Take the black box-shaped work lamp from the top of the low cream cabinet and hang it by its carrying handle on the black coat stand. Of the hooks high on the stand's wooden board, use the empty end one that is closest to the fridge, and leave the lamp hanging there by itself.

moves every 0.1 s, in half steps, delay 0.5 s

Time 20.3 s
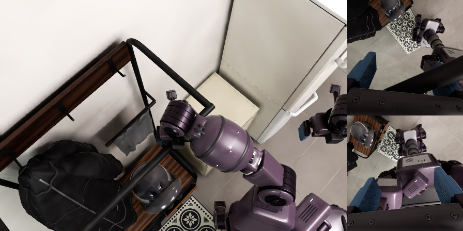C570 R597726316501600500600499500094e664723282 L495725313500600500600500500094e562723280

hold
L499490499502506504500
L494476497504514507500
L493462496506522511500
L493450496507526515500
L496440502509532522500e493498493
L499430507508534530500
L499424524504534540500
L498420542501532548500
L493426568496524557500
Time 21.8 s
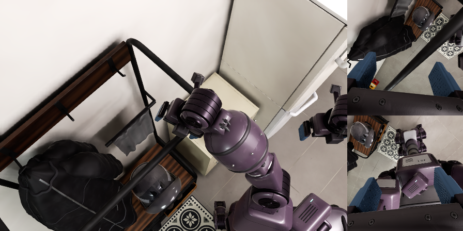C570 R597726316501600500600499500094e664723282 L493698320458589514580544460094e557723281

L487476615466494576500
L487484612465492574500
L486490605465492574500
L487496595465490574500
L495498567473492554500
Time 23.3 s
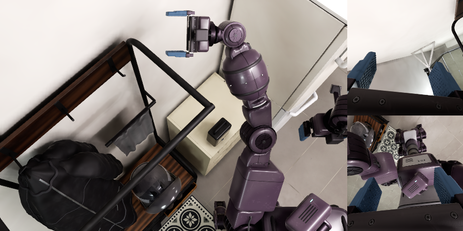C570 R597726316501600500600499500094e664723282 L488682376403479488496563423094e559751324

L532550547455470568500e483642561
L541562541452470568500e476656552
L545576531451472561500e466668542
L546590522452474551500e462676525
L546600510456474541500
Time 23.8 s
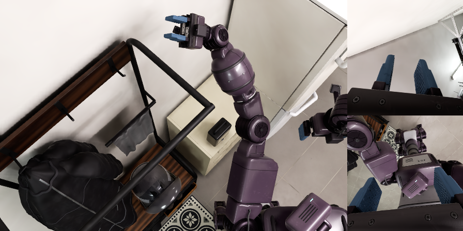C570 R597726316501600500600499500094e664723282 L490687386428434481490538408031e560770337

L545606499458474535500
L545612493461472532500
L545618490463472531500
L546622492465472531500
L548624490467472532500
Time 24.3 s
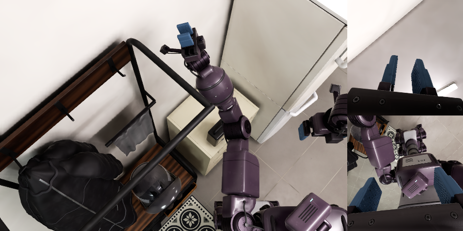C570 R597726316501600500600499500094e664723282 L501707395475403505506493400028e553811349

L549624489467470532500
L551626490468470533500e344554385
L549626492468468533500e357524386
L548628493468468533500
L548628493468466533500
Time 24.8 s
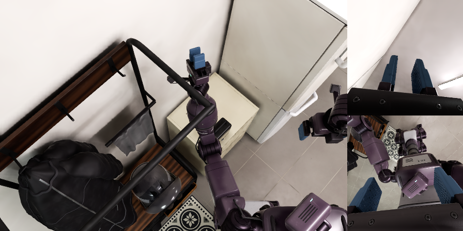C570 R597726316501600500600499500094e664723282 L515741393499408538540464415028e520861335

L548628493470466535500e422484420
L545626493470466535500e433476434
L542626490468466533500e452480449
L542628490467466535500e469488463
L542628490468468536500e481492474
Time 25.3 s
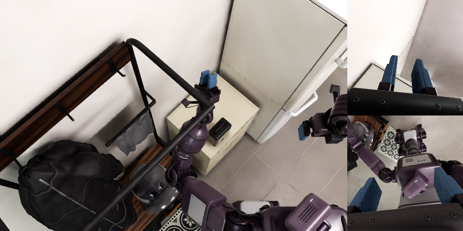C570 R597726316501600500600499500094e664723282 L526772391508422562570460440028e491868312

L542630490468468536500e490500485
L538628489467468538500e500506494
L538630489466470539500e508516500
L538630486466470542500e518524504
L536630485466470542500e526532508
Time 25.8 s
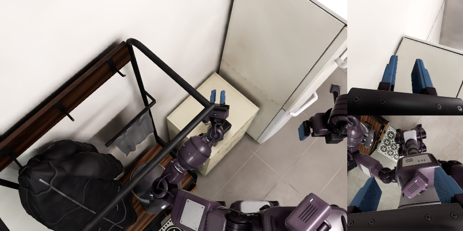C570 R597726316501600500600499500094e664723282 L539810388505448585595478480028e475865294

L535628484466470542500e534540510
L535630484466470542500e543546513
L534630482468470542500e550550512
L532630481468470542500e554552510
L529630481469470545500e560554507
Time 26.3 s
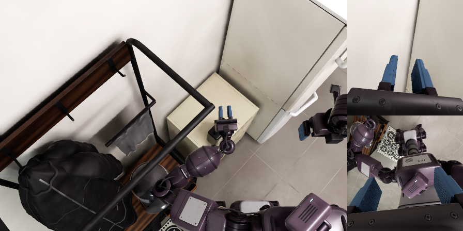C570 R597726316501600500600499500094e664723282 L549845384493475597598514511028e479870294

L528628482470470546500e565552507
L526630484471470545500e568550507
L521630487471470545500e568546507
L514630491473472546500e571542507
L506628497474472547500e574536507
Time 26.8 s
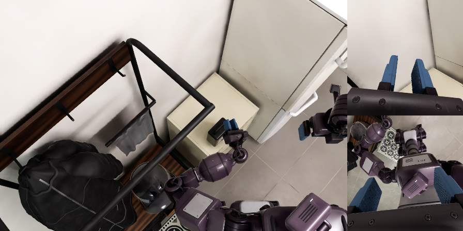C570 R597726316501600500600499500094e664723282 L557880379471496596579556526028e492883297

L500624503477472547500e575532508
L494614506477474544500e575526511
L490600510478476540500
L488586510482480536500
L489568509485486527500
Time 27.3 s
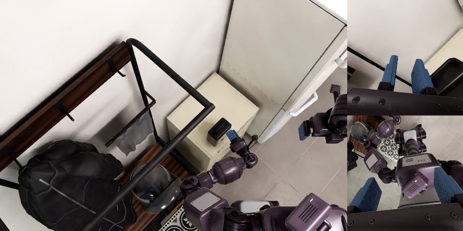C570 R597726316501600500600499500094e664723282 L562914376447500585539589525028e511895298

L492552506489488520500
L494538506492492514500
L497526503493494510500
L496514502
hold
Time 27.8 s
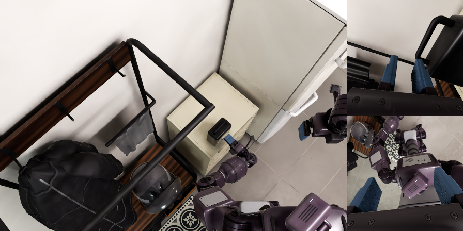C570 R597726316501600500600499500094e664723282 L560938379433490574502599515028e527900300

hold
hold
L495496517
L485494536
L478492546
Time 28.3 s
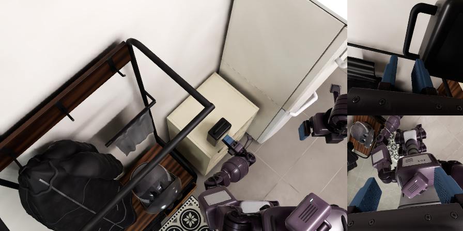C570 R597726316501600500600499500094e664723282 L559945380430487570491599509028e537901301

L474494544
L473494540499500499500
L473494535
L475496526
L481496520
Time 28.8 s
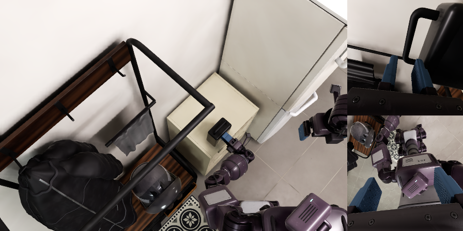C570 R597726316501600500600499500094e664723282 L556944386430487570491599509028e538899304

L489498512
hold
hold
L501500499500500500472
hold
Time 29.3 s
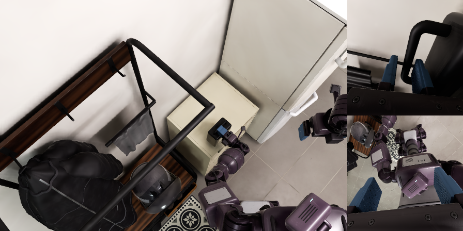C570 R597726316501600500600499500094e664723282 L550943395430488570492599509028e538897308

L500500500
hold
hold
hold
hold
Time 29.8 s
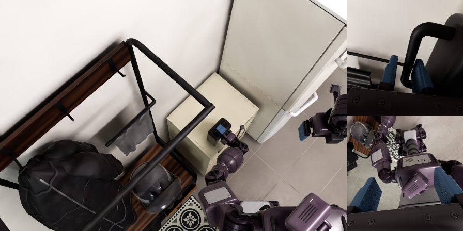C570 R597726316501600500600499500094e664723282 L549943395430488570492599509028e538897308

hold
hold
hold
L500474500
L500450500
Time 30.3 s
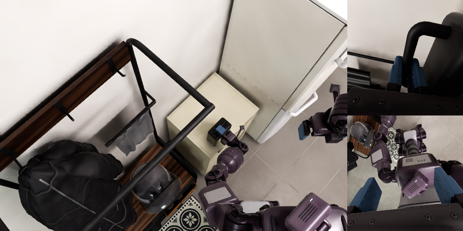C570 R597726316501600500600499500094e664723282 L549944395430488570492599508014e538897308

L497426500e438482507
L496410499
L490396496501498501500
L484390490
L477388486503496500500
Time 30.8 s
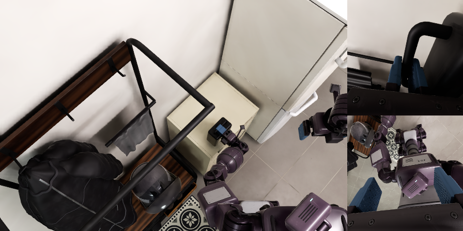C570 R597726317501600500600499500094e664723282 L549939395430489570492599508021e533896308

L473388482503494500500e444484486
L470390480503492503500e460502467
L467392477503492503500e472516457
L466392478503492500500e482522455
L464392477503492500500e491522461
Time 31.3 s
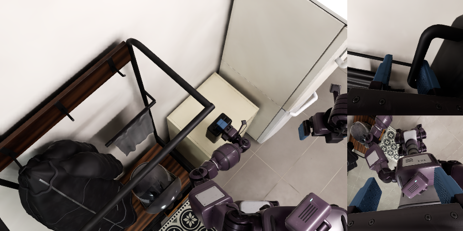C570 R597726316501600500600499500094e664723282 L546913393429489569492599507050e515889309

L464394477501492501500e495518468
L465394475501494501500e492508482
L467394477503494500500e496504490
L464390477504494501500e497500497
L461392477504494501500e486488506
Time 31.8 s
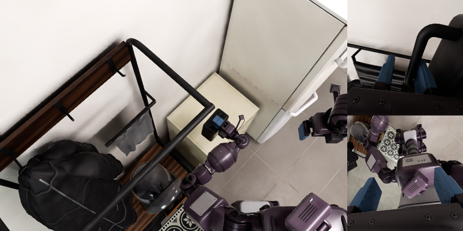C570 R597726316501600500600499500094e664723282 L537884387424489564491599507022e507893299

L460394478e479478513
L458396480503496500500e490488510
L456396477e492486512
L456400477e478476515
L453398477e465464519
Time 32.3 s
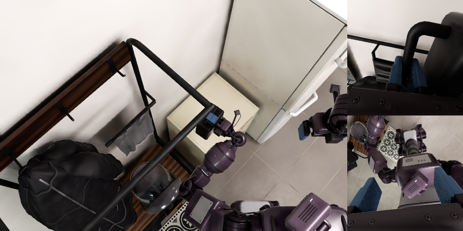C570 R597726316501600500600499500094e664723282 L528859382421489560490599506014e506894296

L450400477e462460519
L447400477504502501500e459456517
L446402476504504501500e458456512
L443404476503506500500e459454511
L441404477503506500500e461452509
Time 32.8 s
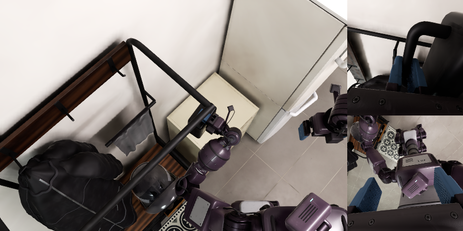C570 R597726316501600500600499500094e664723282 L516833376420489558490599505014e502889299

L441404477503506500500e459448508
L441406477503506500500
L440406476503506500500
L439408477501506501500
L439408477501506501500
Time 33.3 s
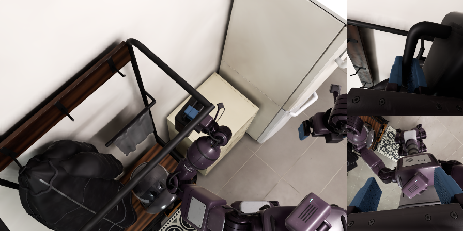C570 R597726316501600500600499500094e664723282 L501807370422489561491599506014e492877304

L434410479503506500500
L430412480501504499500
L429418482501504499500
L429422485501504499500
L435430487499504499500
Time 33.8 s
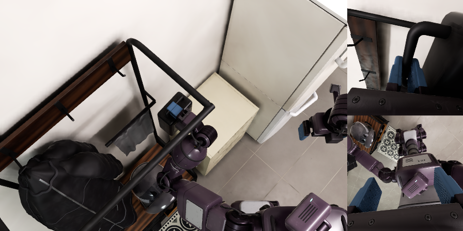C570 R597726316501600500600499500094e664723282 L483781364426489566491599507014e480860306

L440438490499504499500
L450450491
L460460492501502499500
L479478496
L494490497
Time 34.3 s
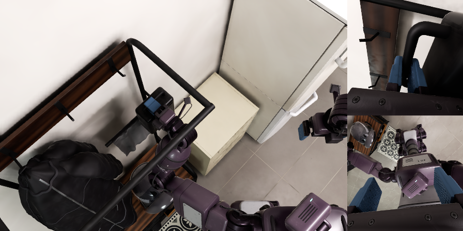C570 R597726316501600500600499500094e664723282 L465762361428490569492599507014e474848306

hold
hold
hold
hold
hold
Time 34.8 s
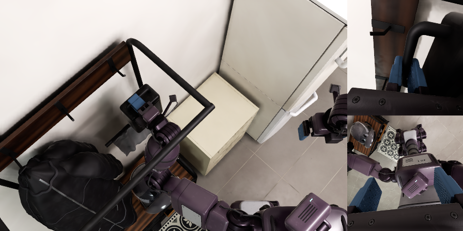C570 R596726316501600500600499500094e664723282 L455752359430491571494600506014e471839305

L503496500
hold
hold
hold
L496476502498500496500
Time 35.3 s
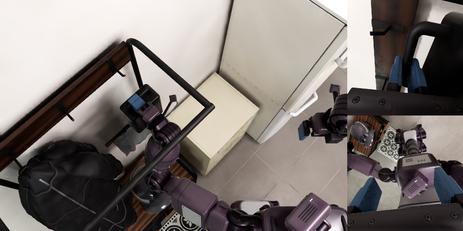C570 R596726316501600500600499500094e664723282 L455752359430491571494600506014e471839305

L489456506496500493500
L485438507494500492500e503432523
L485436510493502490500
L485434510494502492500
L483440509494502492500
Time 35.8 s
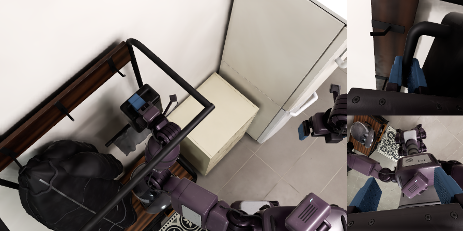C570 R596726316501600500600499500094e664723282 L454751360430493571495600505014e471837305

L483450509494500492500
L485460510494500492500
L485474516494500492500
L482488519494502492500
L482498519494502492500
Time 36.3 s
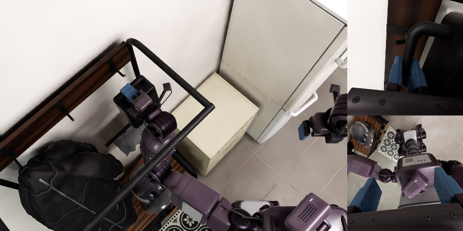C570 R597726316501600500600499500094e664723282 L450737362430502571501600498014e472821309

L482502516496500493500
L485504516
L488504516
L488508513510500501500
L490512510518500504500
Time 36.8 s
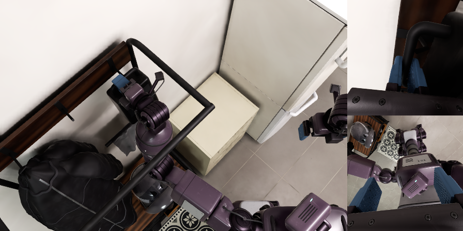C570 R597726316501600500600499500094e664723282 L445730367431512571508599492014e474809311

L493518507524498506500
L496518502526498508500
L500516500520498505500
L500510497513498504500
L501502496507500501500
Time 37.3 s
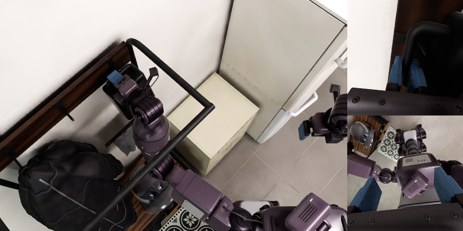C570 R597726316501600500600499500094e664723282 L441732371431510571509599495014e474809312

L501502499
Le506504508
hold
hold
L500498500
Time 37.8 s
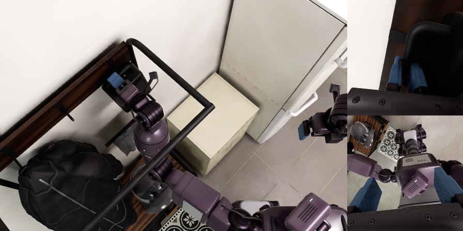C570 R597726316501600500600499500094e664723282 L440736372430493571504599513014e473822311

hold
hold
hold
hold
hold
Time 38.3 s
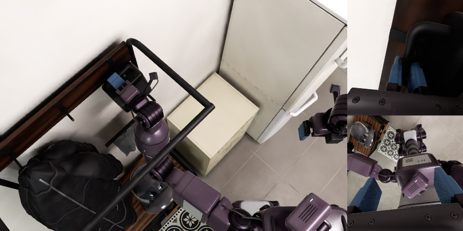C570 R597726316501600500600499500094e664723282 L440736372430494571504599513014e474822312

hold
hold
L500498500500500500513
L500500500
hold
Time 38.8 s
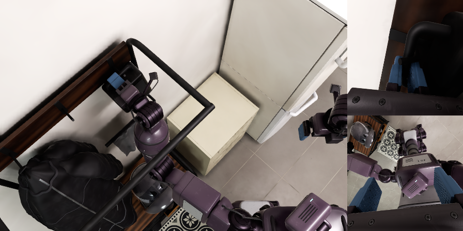C570 R597726316501600500600499500094e664723282 L440736372430494571504599513014e474822312

hold
hold
L507502493
L521502481
L536502462
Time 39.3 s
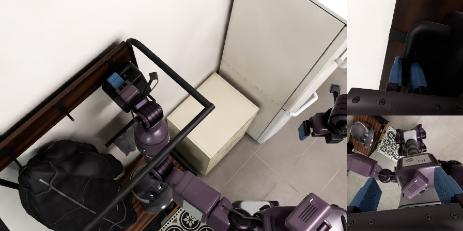C570 R597726316501600500600499500094e664723282 L440736372430494571504599512026e474822312

L548502447499500501500
L555510434496500502500
L559522426492500503500
L555530425490500504500
L548530432489500506500e490522482
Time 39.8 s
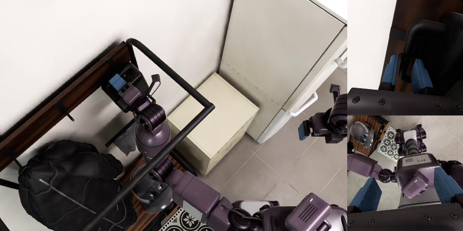C570 R597726316501600500600499500094e664723282 L443736369430494571504599512027e473822312

L540526444492500506500e491518483
L533522454493500504500e491512483
L522514468494500503500e494504489
L510508487
hold
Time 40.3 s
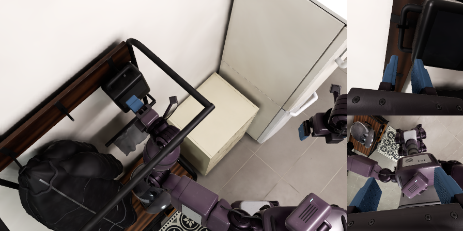C570 R597726316501600500600499500094e664723282 L457741350430495571501600507027e470827306

hold
hold
hold
hold
hold
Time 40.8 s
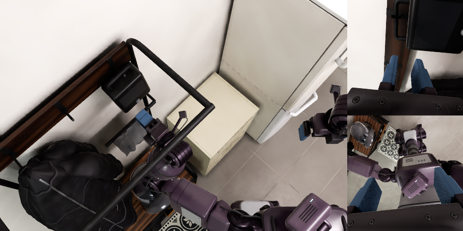C570 R597726316501600500600499500094e664723282 L463746341430496571497600503027e468830303

hold
hold
hold
hold
hold
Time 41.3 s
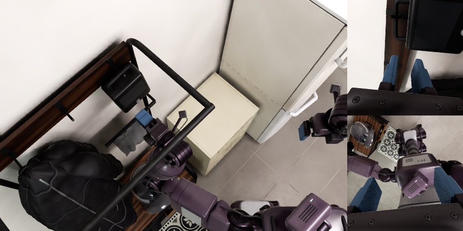C570 R597726316501600500600499500094e664723282 L463746342430496571498600503027e468830303

hold
hold
hold
hold
hold
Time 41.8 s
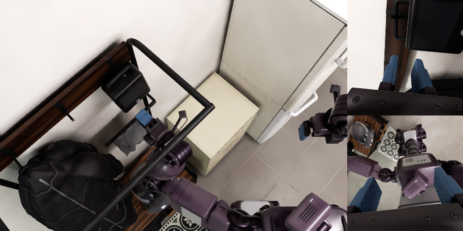C570 R597726316501600500600499500094e664723282 L463746342430496571498600503027e468830303

hold
hold
hold
hold
hold
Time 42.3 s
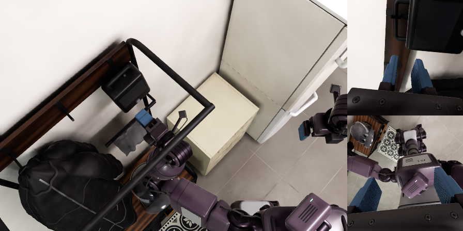C570 R597726316501600500600499500094e664723282 L463746342430496571497600503027e468830303

done
